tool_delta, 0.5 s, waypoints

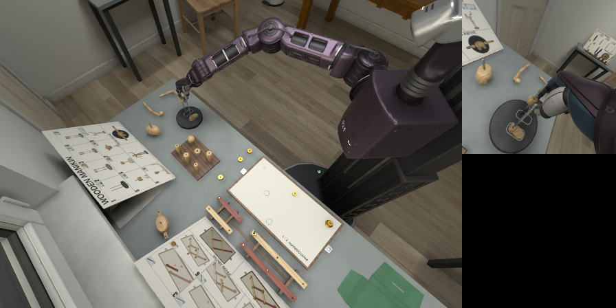R -221 763 665, -15 97 -20, -77 1 64, 4, tips 13 28 105, 13 52 105, 5 37 54, -8 36 48, -18 34 44. Base. Camera 1606, -2 89 46, 100 2 0

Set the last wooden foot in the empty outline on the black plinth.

R480501577499499500496t501508498i501493498m500500500r500500500l500500500 B500500500
